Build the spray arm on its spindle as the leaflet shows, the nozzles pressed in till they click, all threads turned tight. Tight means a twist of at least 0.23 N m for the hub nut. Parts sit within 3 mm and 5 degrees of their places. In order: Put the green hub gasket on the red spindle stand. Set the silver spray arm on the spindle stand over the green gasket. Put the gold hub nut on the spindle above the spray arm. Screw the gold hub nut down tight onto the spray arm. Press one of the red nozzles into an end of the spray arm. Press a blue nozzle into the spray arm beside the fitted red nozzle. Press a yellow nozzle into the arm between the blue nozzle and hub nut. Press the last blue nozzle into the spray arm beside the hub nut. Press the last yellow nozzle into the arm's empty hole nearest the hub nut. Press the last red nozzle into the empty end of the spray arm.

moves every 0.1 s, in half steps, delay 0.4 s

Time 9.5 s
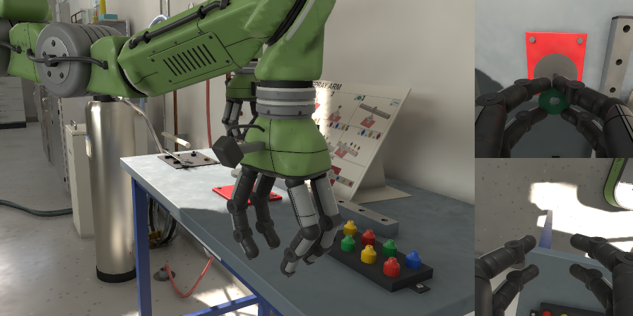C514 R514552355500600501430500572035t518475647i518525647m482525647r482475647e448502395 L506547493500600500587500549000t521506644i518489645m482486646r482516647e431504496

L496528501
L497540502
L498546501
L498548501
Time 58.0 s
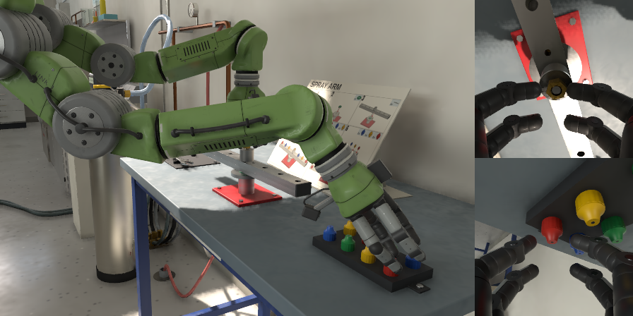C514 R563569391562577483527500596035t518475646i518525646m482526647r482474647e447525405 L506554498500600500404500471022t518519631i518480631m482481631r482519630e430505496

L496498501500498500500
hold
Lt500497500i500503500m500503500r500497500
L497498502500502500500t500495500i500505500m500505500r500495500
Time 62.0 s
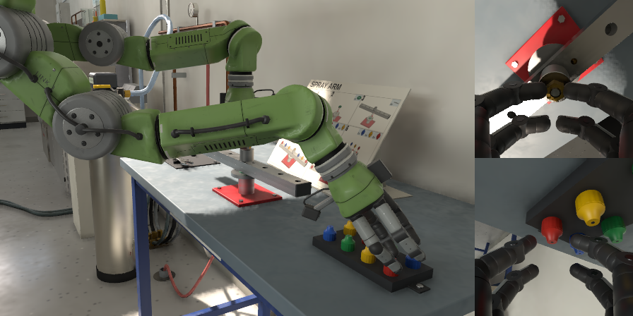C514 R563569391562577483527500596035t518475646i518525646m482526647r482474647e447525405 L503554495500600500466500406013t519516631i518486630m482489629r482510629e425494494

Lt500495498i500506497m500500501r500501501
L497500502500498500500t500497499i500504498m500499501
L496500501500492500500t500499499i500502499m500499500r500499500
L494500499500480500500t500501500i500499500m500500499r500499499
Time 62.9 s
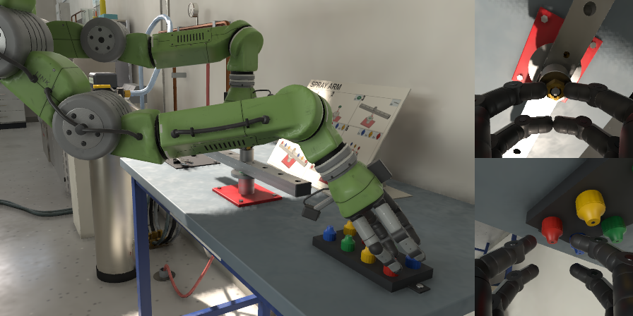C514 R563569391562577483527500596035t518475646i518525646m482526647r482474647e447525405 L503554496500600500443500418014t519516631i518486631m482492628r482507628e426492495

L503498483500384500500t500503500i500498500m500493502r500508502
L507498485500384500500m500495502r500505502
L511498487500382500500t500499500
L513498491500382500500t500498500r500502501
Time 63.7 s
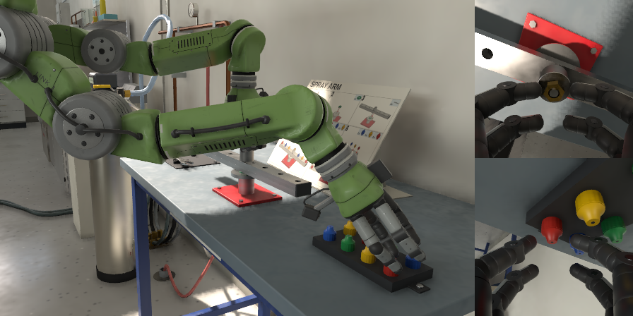C514 R563569391562577483527500596035t518475646i518525646m482526647r482474647e447525405 L505554490500600500583500444025t519522631i518481631m482482630r482518630e428498492

L513498511500384500500
L509498513500384500500
L506498515499384498500
L503498518500382497500
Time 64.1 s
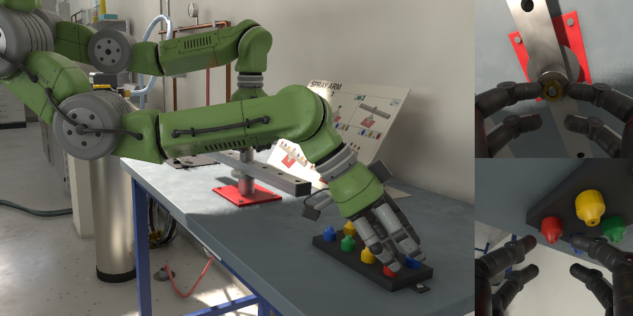C514 R563569391562577483527500596035t518475646i518525646m482526647r482474647e447525405 L509554489500600500596500529022t519519631i518481631m482481631r482519630e431498491

L498498521502382499500
L495498521500384500500
L491498519500384500500
L487498517500384500500
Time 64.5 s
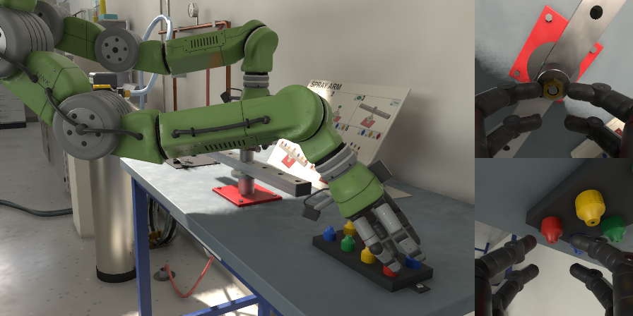C514 R563569391562577483527500596035t518475646i518525646m482526647r482474647e447525405 L512554492500600499539501592022t519519631i518481631m482481631r482519630e434497493

L483498514500384500500
L480500510500384500500
L479498508500382500500
L478498504500382500500
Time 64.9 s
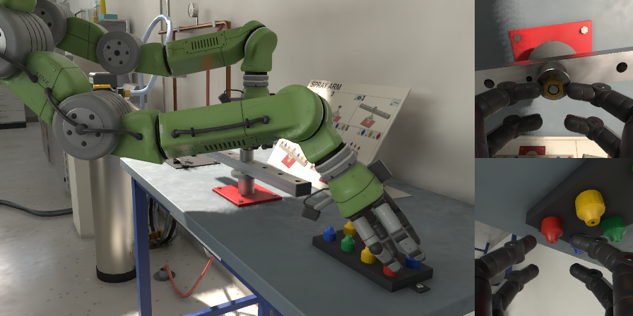C514 R563569391562577483527500596035t518475646i518525646m482526647r482474647e447525405 L511554496500600500454500589022t519519631i518481631m482481631r482519630e434499494

L478498501500384500500
L482498496500390500500
L484500495500404500500
L489498495500442500500
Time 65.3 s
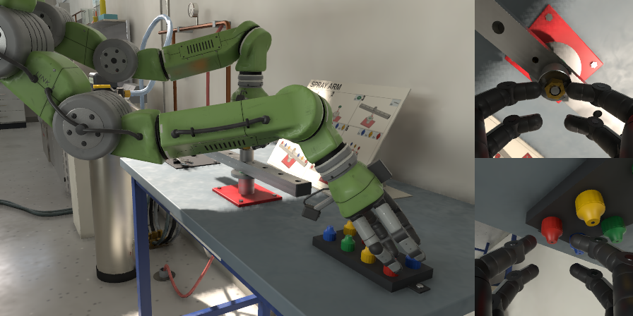C514 R563569391562577483527500596035t518475646i518525646m482526647r482474647e447525405 L508554498500600500402500521022t519519631i518481631m482481631r482519630e431503496

hold
hold
hold
Re503490500 L498498501500508500500t500495500i500505500m500505500r500495500e503500500
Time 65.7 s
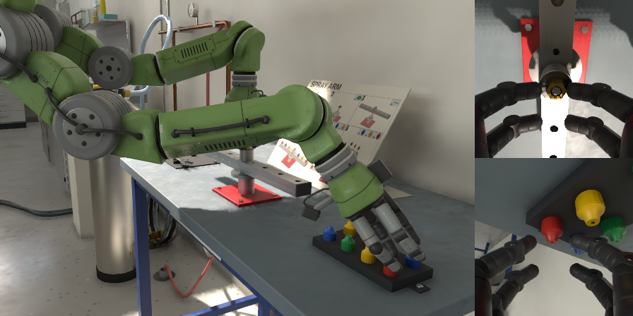C514 R563569391562577483527500596035t518475646i518525646m482526647r482474647e447525405 L505554497500600500417500444022t519519631i518481631m482481631r482519630e429507495

L500498503500518500500
L501498504500542500500t500501500i500505500m500505500r500495500
L506498508500566500500t500499499i500502499m500502499r500498499
L512500506500590500500t500491494i500514492m500513492r500488493
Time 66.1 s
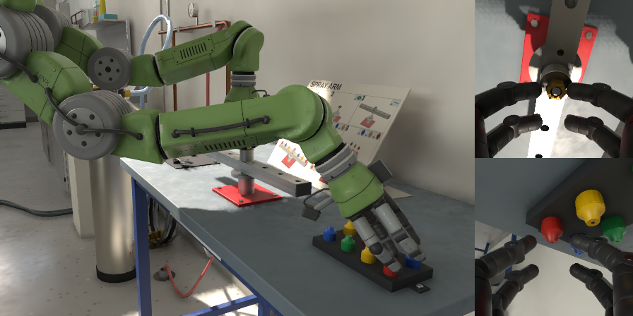C514 R563569391562577483527500596035t518475646i518525646m482526647r482474647e447525405 L504554497500600500423500437022t519519631i518481631m482481631r482519630e428507495

L515498504500610500500t500482489i500523483m500522484r500478484
L514498499499618498500t500481487i500526480m500524481r500476481
L514496495499618498500t500484490i500522484m500514490r500485490
L513494491499618498500t499485492i500522487m500514492r500485492
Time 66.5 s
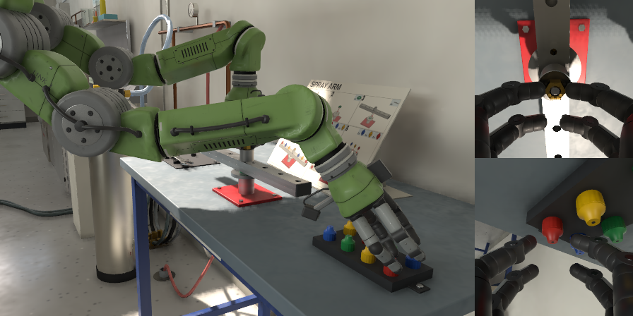C514 R563569391562577483527500596035t518475646i518525646m482526647r482474647e447524405 L505554498500600500407500462017t519518631i518484631m482486631r482514630e430506495

L511494487500618500500t499487493i500520488m500512494r500487493
L508494487500618500500t499488494i500518490m500510495r500490495
L504496485499618498500t500491495i500515492m500507497r500493496
L500496483499618498500t501494497i500511495m500503499r500497499
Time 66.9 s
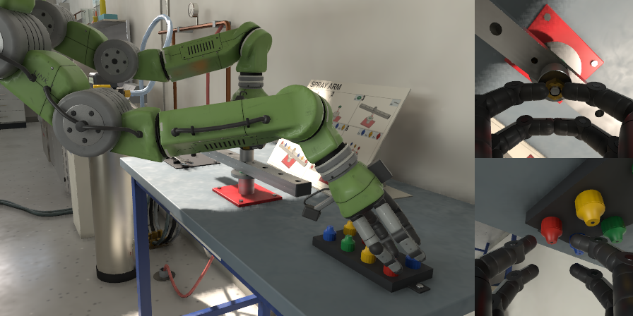C514 R563569391562577483527500596035t518475646i518525646m482526647r482474647e447524405 L509555498500600500411500545010t519514629i518487629m482494625r482506625e432502495

L495498484500620500500t501496498i500509496m500501501r500499500
L491498484500620500500t500497498i500507497m500499501r500502501
L488498487500618500500t500498498i500505497m500497501r500503501
L485498489500618500500t500501500i500501499m500494503r500506503
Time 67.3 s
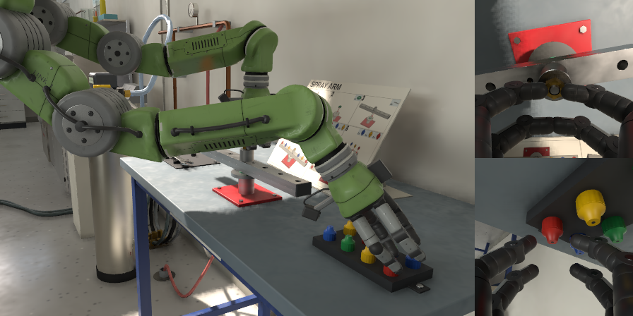C514 R563569391562577483527500596035t518475646i518525646m482526647r482474647e447524405 L512554494500600500479500598011t518514630i518487630m482494626r482506627e434498494

L481498491500620500500
L479498495498620501500
L478500501498618501500t500498499i500506497m500501499r500499499
L478500504500618500500t500496498i500510495m500505497r500495497
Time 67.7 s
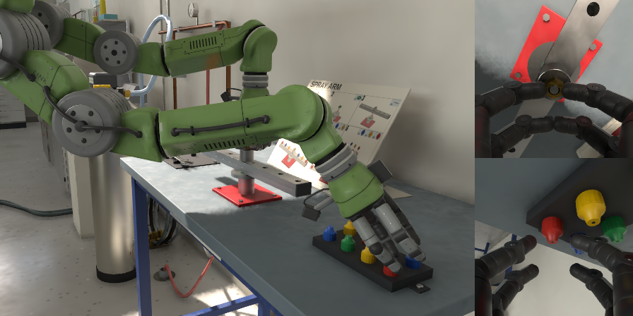C514 R563569391562577483527500596035t518475646i518525646m482526647r482474647e447524405 L511554490500600500563500578012t518514630i518485631m482493628r482508628e433498492

L479500508500618500500t500494497i500512495m500507496r500493496
L481498511500620500500t500494497i500512494m500507496r500493496
L483498514500620500500i500510495m500504498r500496498
L487498517500618500500t500495498i500509496m500501500r500499500
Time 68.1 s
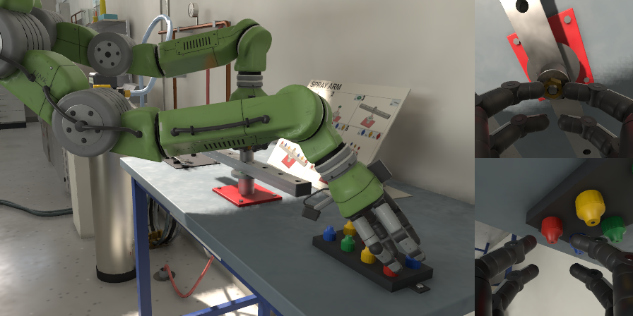C514 R563569391562577483527500596035t518475646i518525646m482526647r482474647e447524405 L507554489500600500600500500015t519515630i518484631m482488630r482512630e430499491

L491498519498618501500t500496498i500507497m500500501r500500501
L495498521500620500500t500497498i500506497m500498501r500502501
L498498521500618500500t500498499i500505498m500497501r500503501
L501498519500608500500i500504498m500497501r500503501
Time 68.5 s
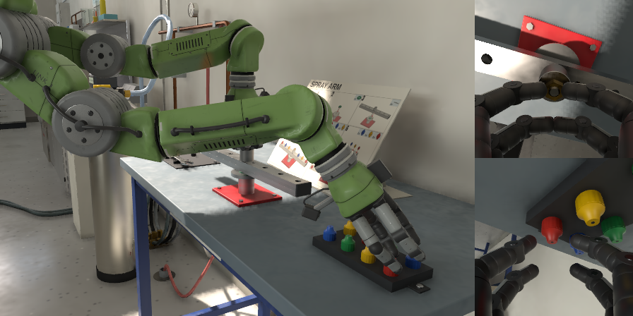C514 R563569391562577483527500596035t518475646i518525646m482526647r482474647e447524405 L504554491500600500562500422012t519514630i518486631m482494627r482507627e426500492

L503498515500592500500t500498499i500502499m500497501r500503501
L501500509500554500500
L498498504500518500500t500497498i500504498m500501500r500499500
L497498502t500495497i500506497m500503499r500497499
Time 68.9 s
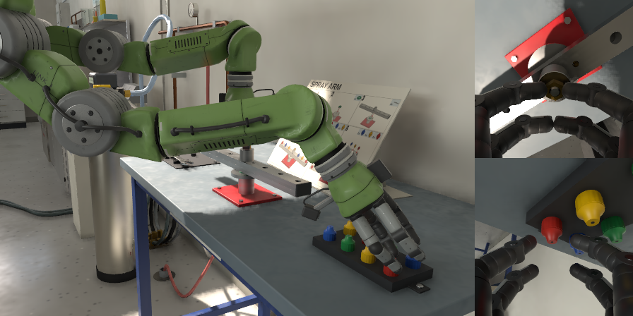C514 R563569391562577483527500596035t518475646i518525646m482526647r482474647e447524405 L503554494500600500478500402013t519515631i518486631m482492628r482508628e425497494

Lm500502499
Lt500497499i500503499m500500499r500500499
L496498501500492500500t500499500i500501500m500499501r500501501
L494498499500480500500t500501500i500499500m500498501r500502501
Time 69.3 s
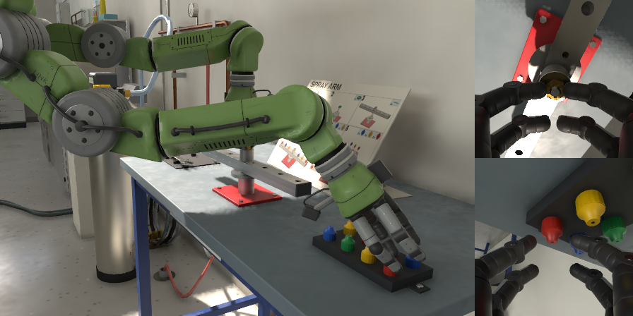C514 R563569391562577483527500596035t518475646i518525646m482526647r482474647e447524405 L504554496500600500439500421013t519515631i518486631m482490629r482511629e426494495

L494500495500450500500t500501500i500498500m500497501r500503501
L492500489500420500500t500502500i500497500m500497500r500504500
L494498485500400500500t500502500i500497500m500496500r500504500
L495498484500392500500t500504500i500496500m500496500r500504500
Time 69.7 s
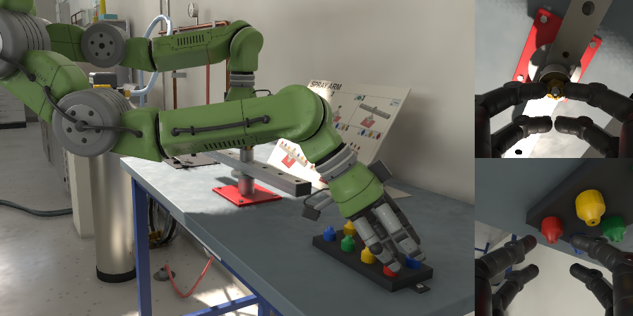C514 R563569391562577483527500596035t518475646i518525646m482526647r482474647e447524405 L504554496500600500441500419013t519515631i518486631m482491628r482509628e426495495

L500498483500388500500t500504499r500503500
L504500485500386500500t500501500m500496501r500504501
L508498487500386500500m500496501r500504501
L508498487500386500500r500503501
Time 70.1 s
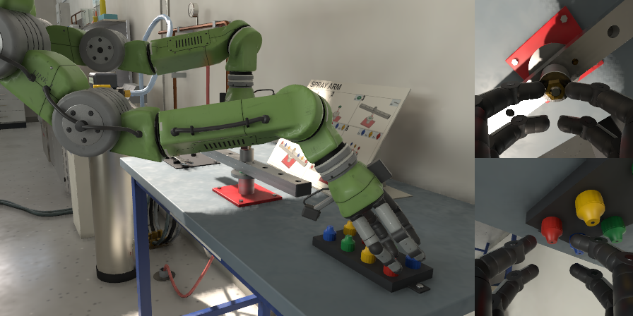C514 R563569391562577483527500596035t518475646i518525646m482526647r482474647e447524405 L503554494500600500490500400018t519518631i518483631m482488629r482513629e425497494

L510498490500386500500
L514498495502388499500t500499500
L516498498502388499500
L514498502500386500500
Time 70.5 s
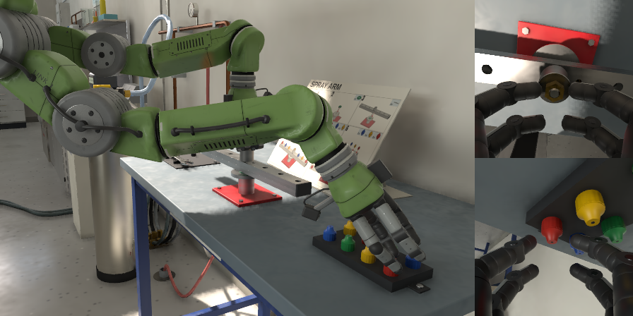C514 R563569391562577483527500596035t518475646i518525646m482526647r482474647e447524405 L504554491499600500568500427023t519520631i518481631m482484629r482517630e427499492

L514498505499386498500
L511498509500388497500m500499501
L508498511500394500500
L507498513500406500500
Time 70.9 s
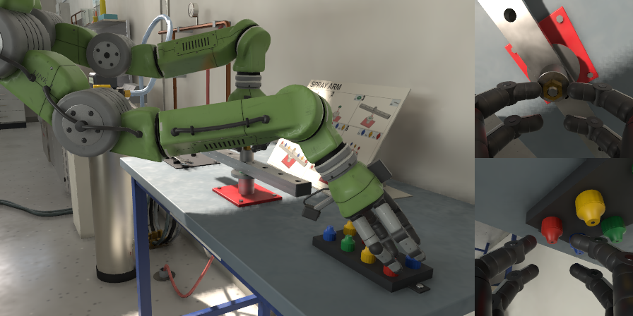C514 R563569391562577483527500596035t518475646i518525646m482526647r482474647e447524405 L508554489500600500600500503023t519519631i518481631m482482630r482518630e431499491

L501498509500442500500
L498498504
hold
hold
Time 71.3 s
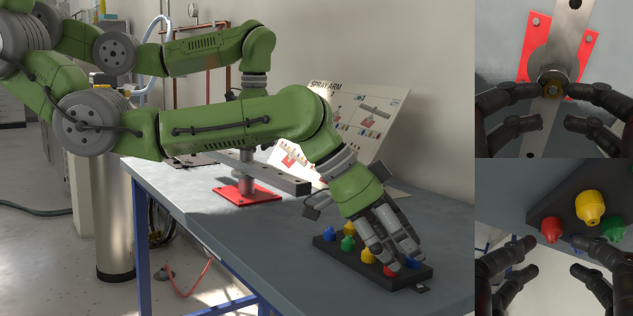C514 R563569391562577483527500596035t518475646i518525646m482526647r482474647e447524405 L511554490500600500565500576022t519519631i518481631m482481630r482518630e434498492

Lt500497500i500503500m500503500r500498501
Lt500495500i500505500m500505500r500496501
Li500505500m500505500r500495500
Lt500496500i500505500m500505500r500495500
Lt500497500i500500499m500505500r500495500
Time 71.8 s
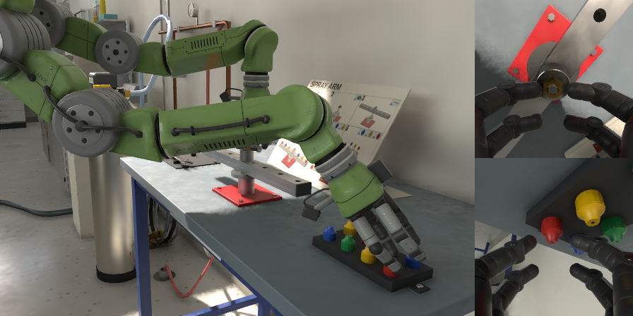C514 R563569391562577483527500596035t518475646i518525646m482526647r482474647e447524405 L511554492500600500543500590022t519519631i518481631m482481631r482518630e434498493

Lt500502500m500505500r500495500
Lm500505500r500495500
Lm500505500r500495500
Lm500505500r500495500
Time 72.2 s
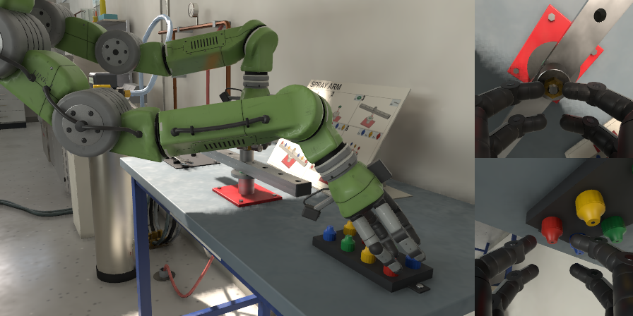C514 R563569391562577483527500596035t518475646i518525646m482526647r482474647e447524405 L511554491500600500544500590014t519515631i518484631m482486631r482514631e434498492

Lt500495498i500507497m500505496r500495496
Lt500487493i500518490m500516488r500484488
Lt500481487i500527481m500524478r500476478
L498498501500502500500t499481487i500528479m500525478r500475478
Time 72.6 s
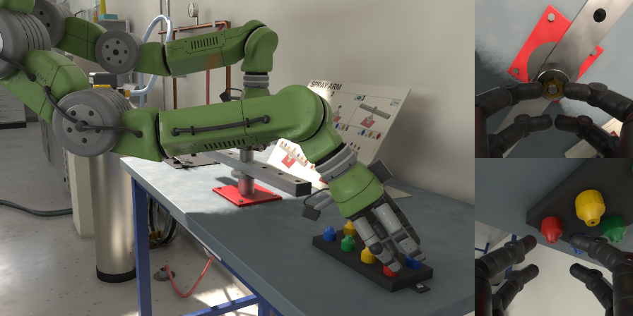C514 R563569391562577483527500596035t518475646i518525646m482526647r482474647e447524405 L511554491500600500544500590017t519516631i518483631m482492631r482508631e434498492

L496498498500514500500t499480486i500529478m500527477r500473477
L495496496499532498500t499481487i500529479m500526479r500474479
L493496493499560498500
L489498491500582500500t501481486i500530478
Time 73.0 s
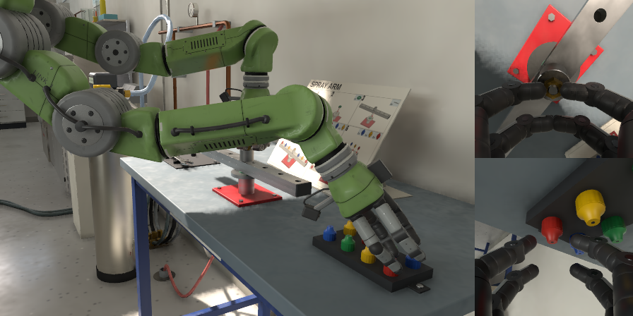C514 R563569391562577483527500596035t518475646i518525646m482526647r482474647e447524405 L511554491500600500544500590011t519513630i518485630m482494629r482506629e434498492

L484498492500596500500
L481498494500602500500
L480498497500604500500
L480498502499606498500
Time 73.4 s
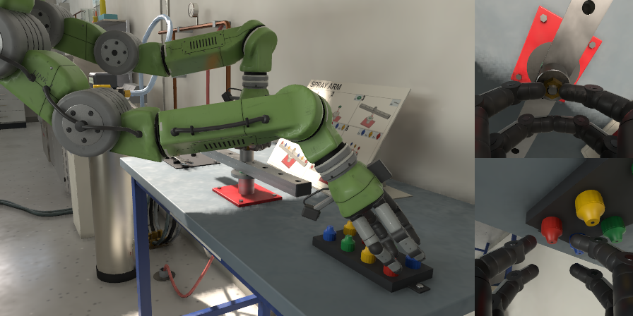C514 R563569391562577483527500596035t518475646i518525646m482526647r482474647e447524405 L511554491500600499564501576011t518512630i518484630m482495629r482505629e434498492

L480498507499606498500
L483498510500604500500
L485498513500606500500
L486498515500604500500
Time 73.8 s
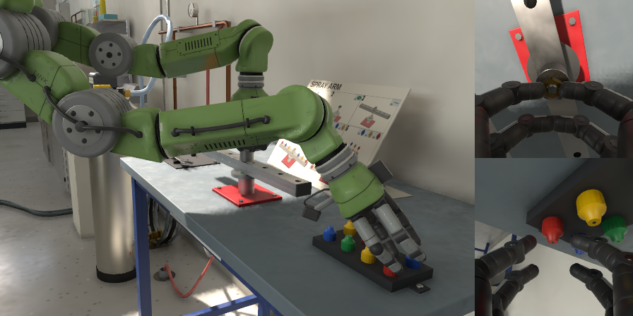C514 R563569391562577483527500596035t518475646i518525646m482526647r482474647e447524405 L508554488500600500599500512011t520512630i518485630m482495629r482505629e431499491

R498498501 L490498517500592500500
L495498516500578500500
L496498515499568498500
L499498516499560498500
